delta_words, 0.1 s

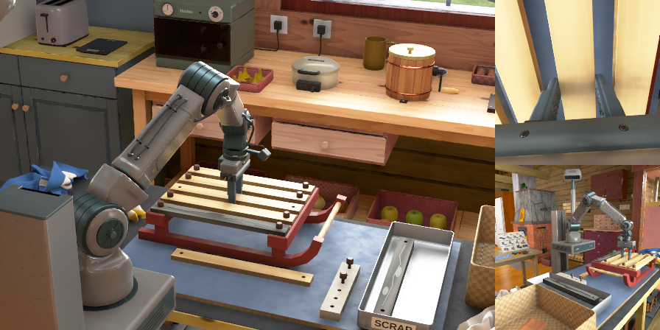R -24 993 1937, 0 100 0, -34 0 -94, 39. Base. Camera 1117, 0 42 91, 100 -1 0

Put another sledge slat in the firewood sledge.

R left 1 open 13 B500500500
